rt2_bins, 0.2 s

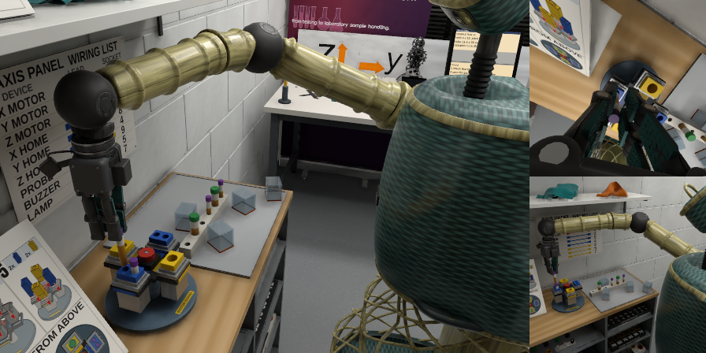R 673 395 222, 0 0 -100, 20 -98 0, 14. Camera 276 907 653, 20 -86 -48, -97 -24 3

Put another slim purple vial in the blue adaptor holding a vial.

0 127 128 123 128 128 128 234
